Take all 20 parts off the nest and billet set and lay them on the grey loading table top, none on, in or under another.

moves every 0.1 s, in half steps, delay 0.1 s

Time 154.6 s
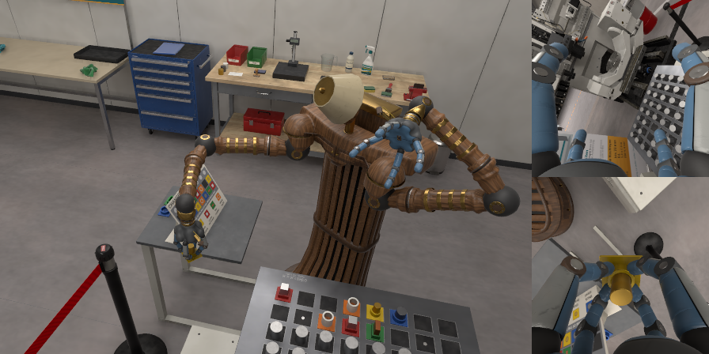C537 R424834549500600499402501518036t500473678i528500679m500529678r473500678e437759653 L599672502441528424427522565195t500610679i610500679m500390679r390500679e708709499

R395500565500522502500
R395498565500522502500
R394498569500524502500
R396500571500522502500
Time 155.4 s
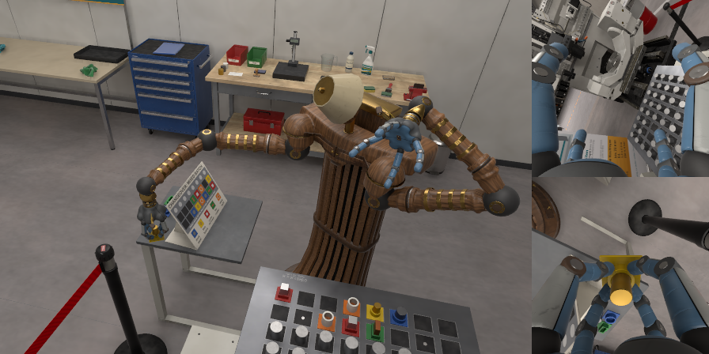C537 R375837582501600500415501552036t500473678i528500679m500529678r473500678e437760665 L599672502441528424427522565195t500610679i610500679m500390679r390500679e708709499

R421518592500524504500
R431522599500522504500
R448530605500522502500
R465536609500522502500
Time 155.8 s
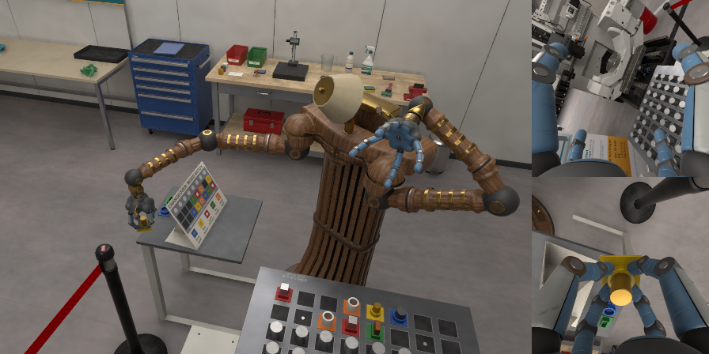C537 R360841599501600499424501565036t500473679i528500679m500529678r473500678e438762669 L599672502441528424427522565195t500610679i610500679m500390679r390500679e708709499

R487544612502522502500
R508548612502522502500e524534578
R519550610500522502500e528536585
R525554608500522502500
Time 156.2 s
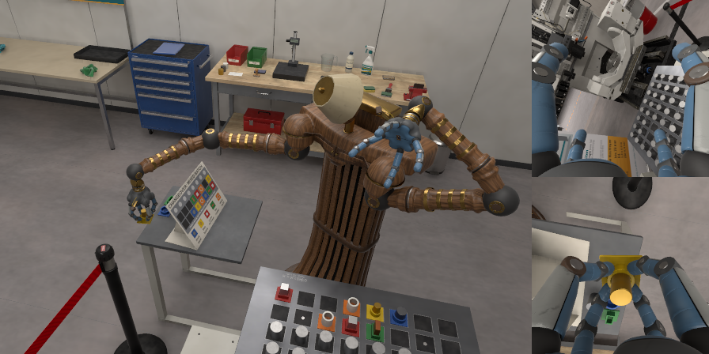C537 R355852624500600500436500577036t500473679i528500679m500529678r473500678e441768682 L599672502441528424427522565195t500610679i610500679m500390679r390500679e707709499

R526556596500518500500
R522562580500512500500
R514566553
R509570527
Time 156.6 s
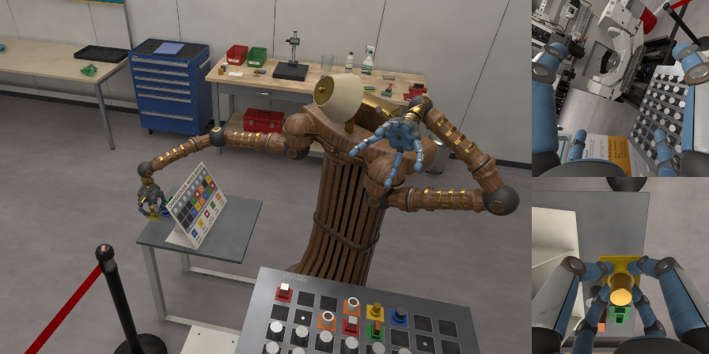C537 R360865645500600500447500584036t500473679i528500679m500529678r473500678e448776698 L599672502441528424427522565195t500610679i610500679m500390679r390500679e708709499

R505564509
R504552502i470498483m501470483
R504538500
R504526500
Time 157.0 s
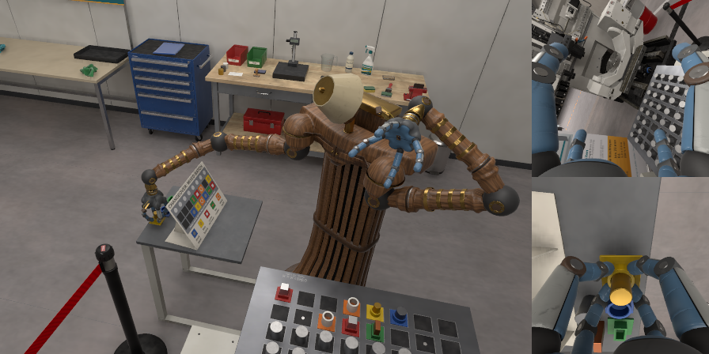C537 R361881649500600500447500585036t500473679i528500679m500529678r473500678e449783697 L599672502441528424427522565195t500610679i610500679m500390679r390500679e707709499

R502510500
R502500500
hold
hold
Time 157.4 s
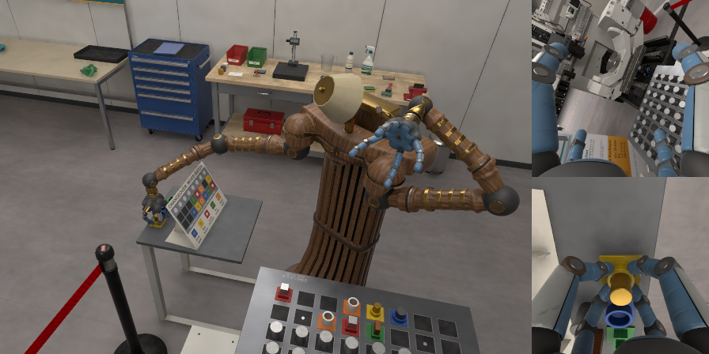C537 R361885649500600500447500585036t500473679i528500679m500528678r473500678e449785696 L599672502441528424427522565195t500610679i610500679m500390679r390500679e707709499

R502500500t500511495i484499493m500484493r516499493
Rt500499500i499500500m500499500r501500500
Ri501500500m500501500r499500500
Rt500499500i501500500m500501500r499500500
R502498500t500499499i501500499m500502499r498500499
R502494500t500498499i502500499m500502499r498500499
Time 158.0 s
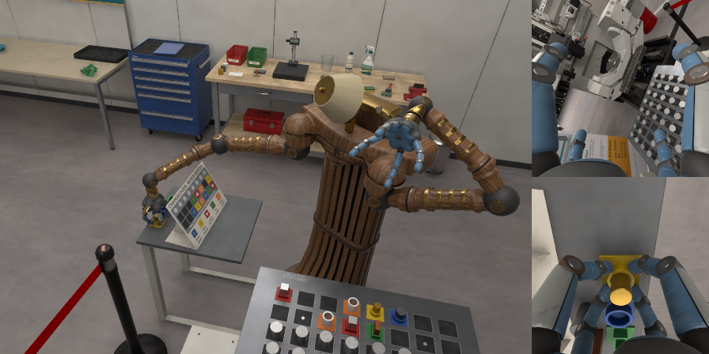C537 R361885649500600500447500585041t500471679i531500679m500531679r470500679e449786696 L599672502441528424427522565195t500610679i610500679m500390679r390500679e707709499

R502482500t500496499i504500499m500504499r496500499
R500472502t500497500i503500500m500503500r497500500
R500464502m500501501
R500464502
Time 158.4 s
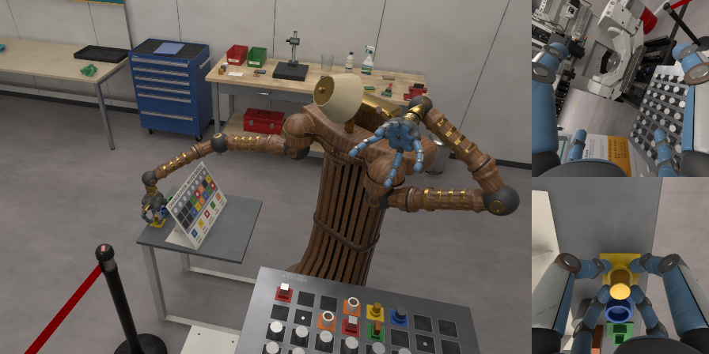C537 R360881649500600500447500585047t500467678i534500678m500534678r467500678e449784697 L599672502441528424427522565195t500610679i610500679m500390679r390500679e707709499

R500478500
R502492500t500499501
hold
hold
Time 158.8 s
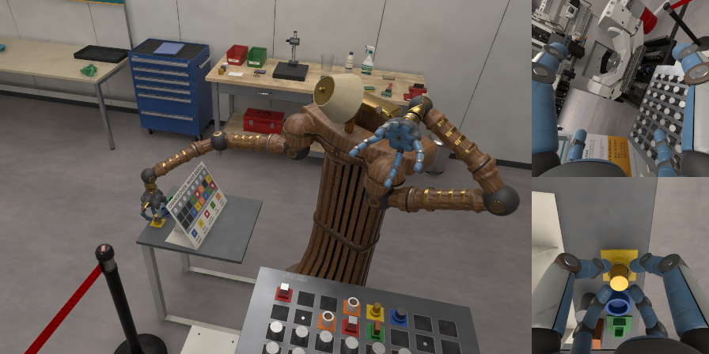C537 R360878649500600500447500585048t500466679i534500679m500534679r467500678e449782698 L599672502441528424427522565195t500610679i610500679m500390679r390500679e707709499

hold
hold
R504496500
R506496499
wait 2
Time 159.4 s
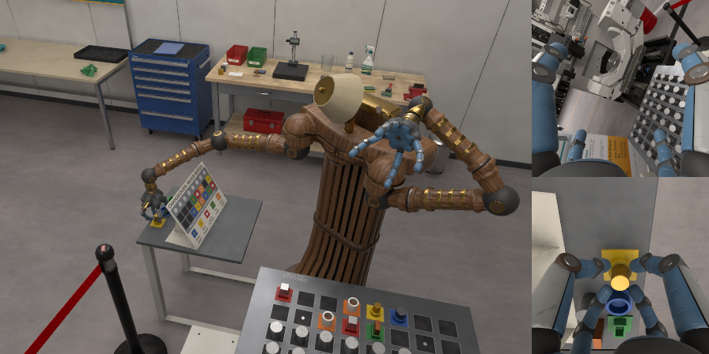C537 R360877649500600500447500585048t500466679i534500679m500534679r467500678e449781698 L599672502441528424427522565195t500610679i610500679m500390679r390500679e707709499

hold
R502498500t500506500i496500501m500495500r504500501
Rt500512500i490500501m500489500r510500501
Rt500513500i488500500m500487500r512500500
R504496500t500513499i486500499m500487499r514500499
Rt500503498i495500497m500496497r505500497
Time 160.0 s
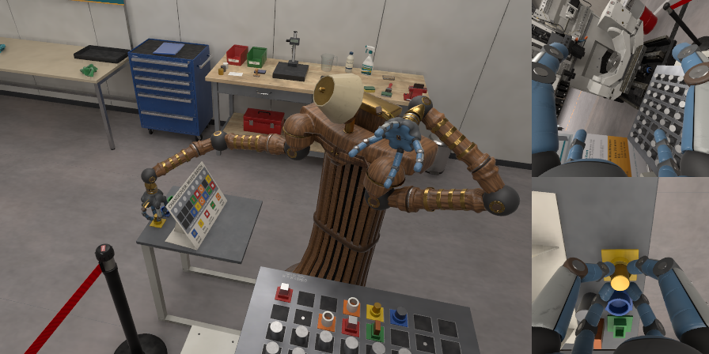C537 R360878649500600500447500585029t500476680i526500680m500525680r474500680e449781698 L599672502441528424427522565195t500610679i610500679m500390679r390500679e707709499

R502498500t500509493i487500491m500486490r513500491
R502498500t500516488i477500484m499475483r523500484
R502490500t500519488i473500483m499472482r527500483
R502476500i474500484r526500484
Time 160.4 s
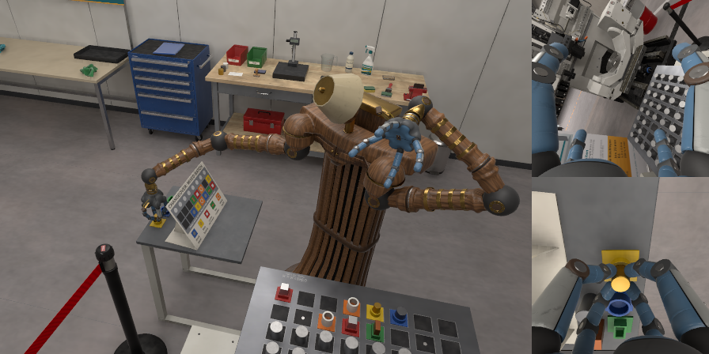C537 R360878649500600500447500585024t500478678i522500677m500522678r478500677e449782698 L599672502441528424427522565195t500610679i610500679m500390679r390500679e707709499

R504462500
R514450498
R528444495
R547462488
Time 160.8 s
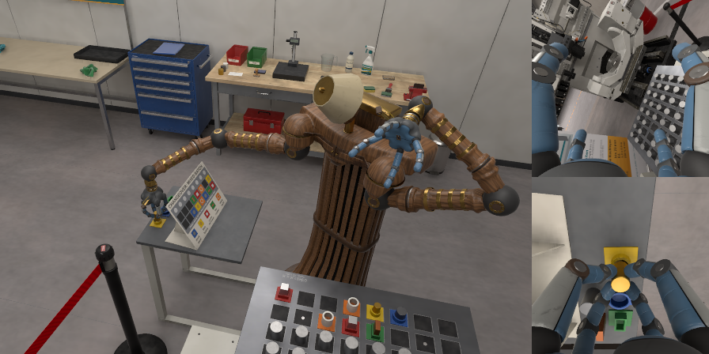C537 R361872649500600500447500585024t500479678i522500677m500522678r478500677e450778701 L599672502441528424427522565195t500610679i610500679m500390679r390500679e707709499

R561486485
R561512485
R549526488
R527538493e508534503
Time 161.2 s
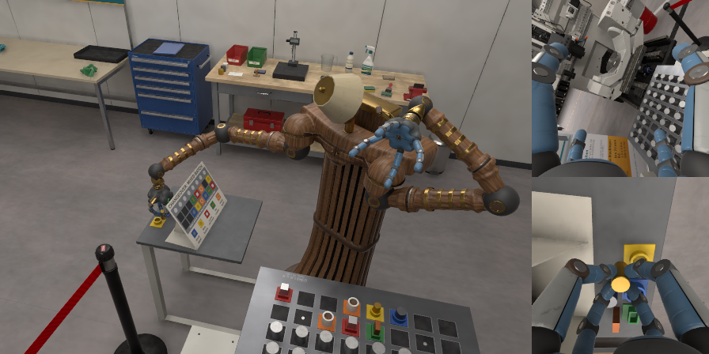C537 R372868646499600500447499585024t500479678i522500677m500522678r478500677e453776709 L599672502441528424427522564195t500610679i610500679m500390679r390500679e707709499

R510542499e501534492
R504536500
R502524500
R504510500
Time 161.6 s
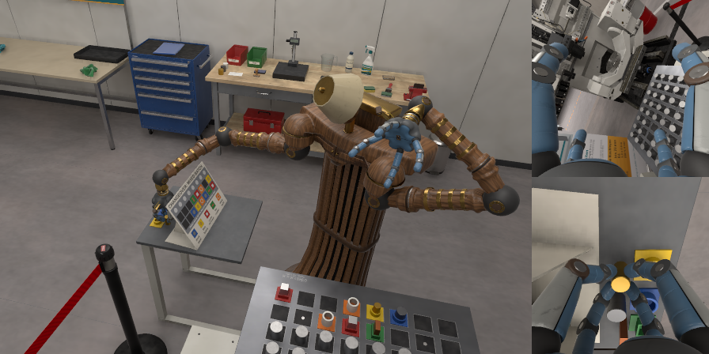C537 R376878645500600500447500585024t500479678i522500677m500522678r478500677e455782709 L599672502441528424427522565195t500610679i610500679m500390679r390500679e707709499

hold
hold
hold
R502498500t500514492i481500489m500479488r520501488
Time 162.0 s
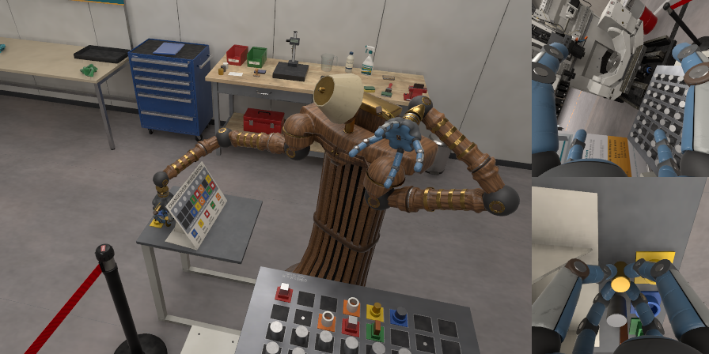C537 R376880645500600500447500585024t500479678i522500677m500522677r478500677e455782708 L599672502441528424427522565195t500610679i610500679m500390679r390500679e707709499

R502500500t500505498i493500497m500493497r507500497
R502498500t500499500i501500500m500501500r499500500
R502496500t500499500i501500500m500501500r499500500
R502496500t500498500i501500500m500501500r499500500
R502492500t500498499i502500499m500502499r498500499
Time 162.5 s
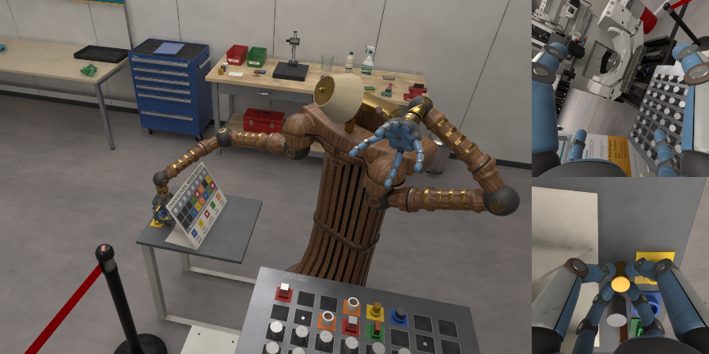C537 R376880645500600500447500585028t500477678i524500678m500524678r476500678e455782708 L599672502441528424427522565195t500610679i610500679m500390679r390500679e707709499

R502476500t500494500i506500500m500505500r494500500
R500456498t500488500i512500500m500512500r486500500
R487434494t500484501i517500501m500517501r483500501
R470420486500498500500t500482501i519500501m500519501r482500501
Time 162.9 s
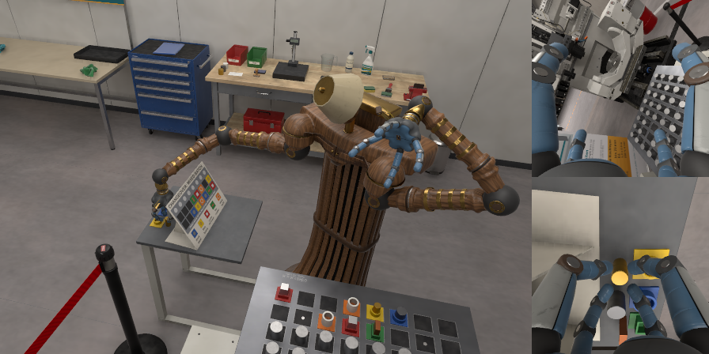C537 R375873645500600500447500585045t500467678i532500678m500532678r467500678e455780709 L599672502441528424427522565195t500610679i610500679m500390679r390500679e707709499

R445426464500488500500t500482501i520500501m500519501r482500501
R426438440500476500500t500482500i519500500m500519500r482500500
R430444418502468500500t500482500i519500500m500518500r481500500
R446440404502466500500t500487500m500514500r486500500
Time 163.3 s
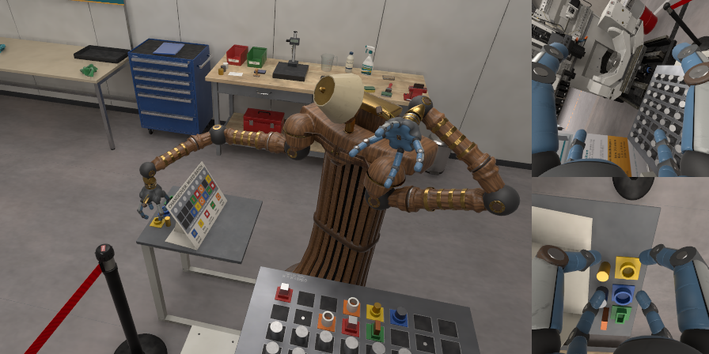C537 R362858635500600499437501577092t500444679i556500679m500556679r445500679e447772698 L599672502442528424427522564195t500610679i610500679m500390679r390500679e707709499

R461438396500466502500m500508500
R475438394500466502500
R499444391500466502500
R523450390500466502500
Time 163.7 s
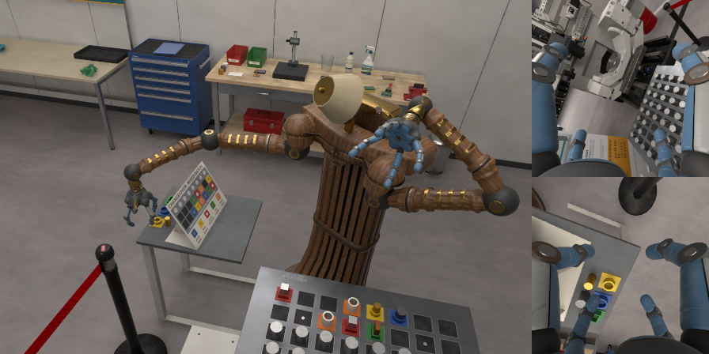C537 R354846612501600500419501558112t500434679i565500678m500566679r434500679e439766675 L599672502441528424427522565195t500610679i610500679m500390679r390500679e707709499

R550460395500466502500
R571470401500466502500
R584476409500468500500
R591482416500468498500e498496486
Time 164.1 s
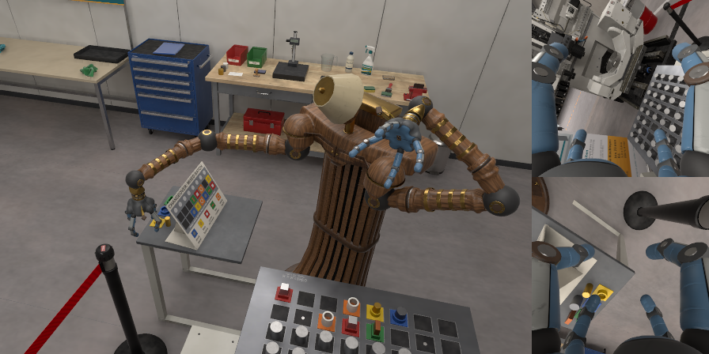C537 R366838589499600500406499535113t500434679i565500678m500566679r434500679e437761666 L599672502441528424427522565195t500610679i610500679m500390679r390500679e708709499

R597488422500466498500e499502488
R602490425498466498500e497500488
R606490427498468498500e496498484
R608494430500468498500e497502478
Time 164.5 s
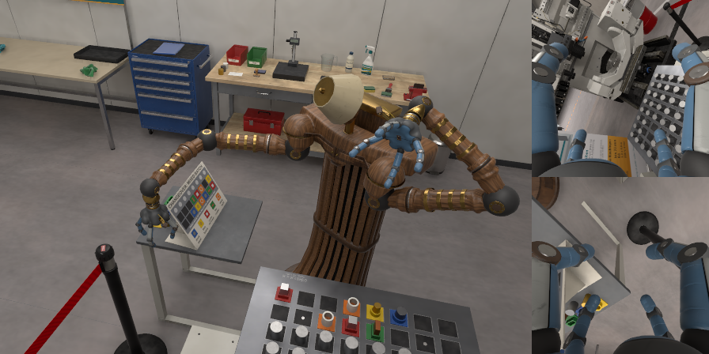C537 R387835572499600500401499510113t500434679i565500678m500566679r434500679e437759664 L599672502442528424427522565195t500610679i610500679m500390679r390500679e707709499

R609498434500466498500
R609498434500466498500
R609496434500466498500
R609496436500466498500
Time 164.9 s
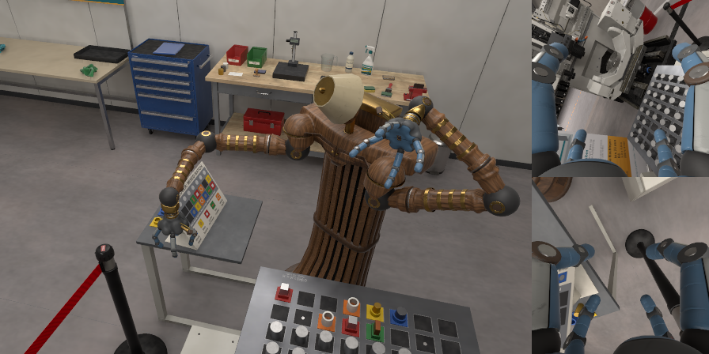C537 R411835557499600500401499484113t500434679i565500678m500566679r434500679e437759659 L599672502441528424427522565195t500610679i610500679m500390679r390500679e707709499

R609498436500466498500
R609498436500466498500
R609496436500466498500
R609496436500468498500e504508433
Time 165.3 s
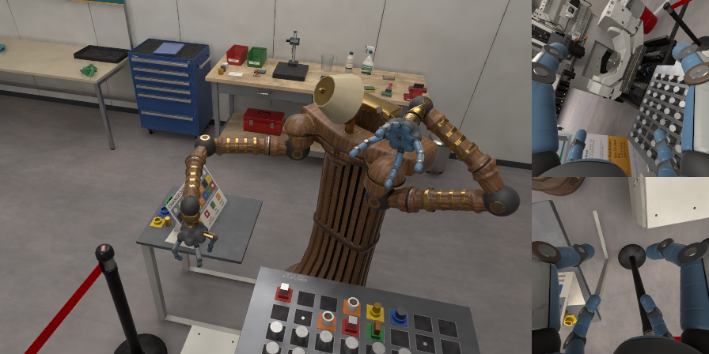C537 R434835543499600501409499459113t500434679i565500678m500566679r434500679e437758648 L600672502442528424427522564195t500610679i610500679m500390679r390500679e707709499

R609498436498468498500
R609498436498466498500
R607496437500466498500
R607498439500466498500
